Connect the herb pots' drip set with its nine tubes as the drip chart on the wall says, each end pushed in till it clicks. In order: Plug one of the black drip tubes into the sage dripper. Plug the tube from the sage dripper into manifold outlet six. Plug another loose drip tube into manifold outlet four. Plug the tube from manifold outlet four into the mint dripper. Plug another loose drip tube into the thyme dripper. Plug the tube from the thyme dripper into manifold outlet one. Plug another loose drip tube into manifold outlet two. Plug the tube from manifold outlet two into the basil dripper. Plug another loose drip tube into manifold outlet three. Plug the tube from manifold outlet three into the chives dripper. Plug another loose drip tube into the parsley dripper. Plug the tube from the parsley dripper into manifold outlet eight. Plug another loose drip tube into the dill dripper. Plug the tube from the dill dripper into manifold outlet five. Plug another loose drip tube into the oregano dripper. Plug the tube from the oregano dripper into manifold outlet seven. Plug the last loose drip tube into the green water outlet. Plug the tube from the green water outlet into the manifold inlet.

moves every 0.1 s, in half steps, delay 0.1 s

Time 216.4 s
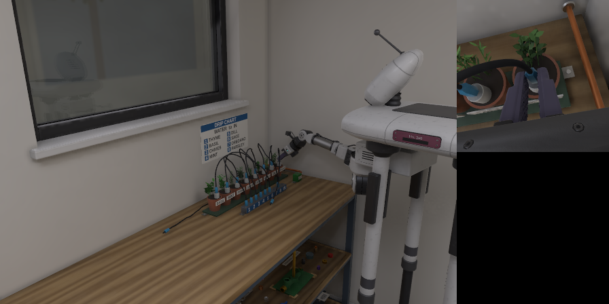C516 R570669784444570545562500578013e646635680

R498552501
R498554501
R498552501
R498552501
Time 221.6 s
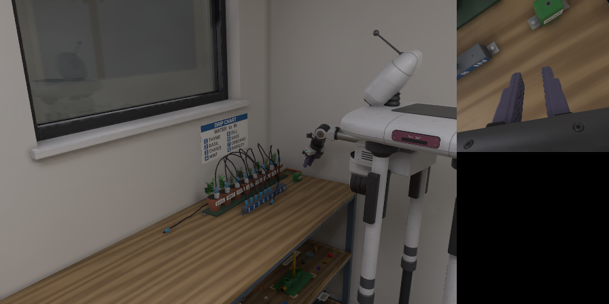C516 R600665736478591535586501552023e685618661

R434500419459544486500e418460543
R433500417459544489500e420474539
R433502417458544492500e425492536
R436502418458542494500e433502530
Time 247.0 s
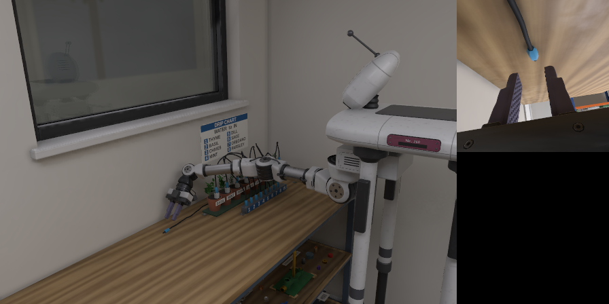C516 R432686629464571439586500449029e539631640

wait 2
R500508494
R496518489
R490532480e492530490
R485540474e485540484
R486542475e489538483
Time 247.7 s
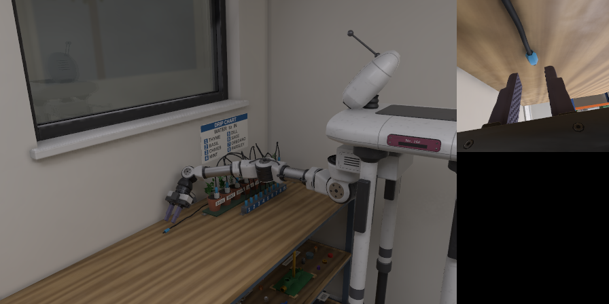C516 R431689627464571439586500449029e538634639

R491532482
R494522490
R496512495
hold
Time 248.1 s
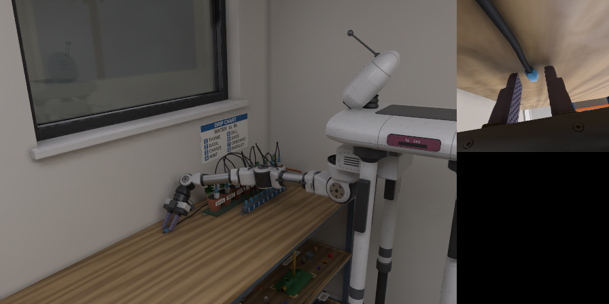C516 R429696623464571439586500449029e536639636

R499504498
hold
R499504498500498500471
hold
R499504498500500500500
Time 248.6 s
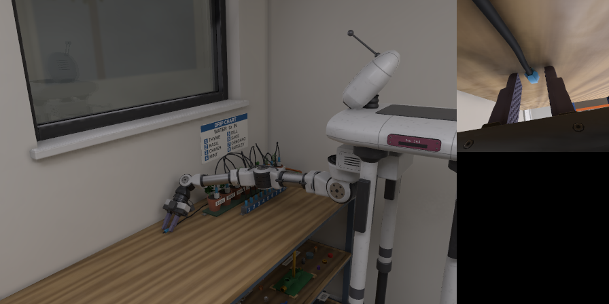C516 R429696623464571439586500449029e536640636

hold
hold
hold
R498494501
R498478501
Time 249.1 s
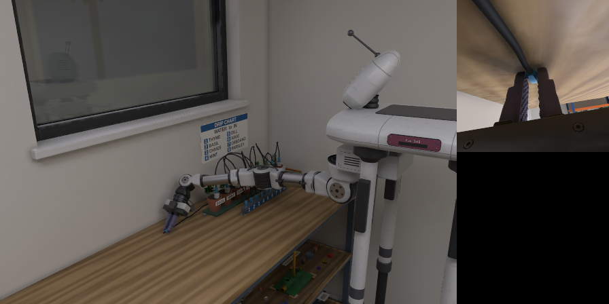C516 R429696623464571439586500450013e536640636

R498460501
R502454499
R502464499
R500482500
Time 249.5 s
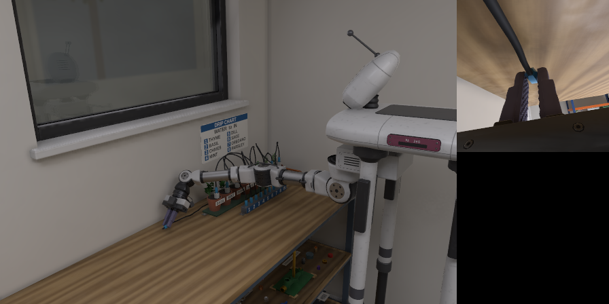C516 R429689623464571439586500449013e537636638

hold
hold
hold
R499488492
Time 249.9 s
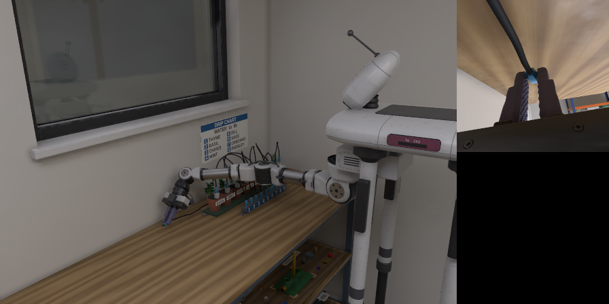C516 R429688623464571439586500449013e537636638

R496472484
R491448471500498500500
R488428459
R486406448500496500500e489444487
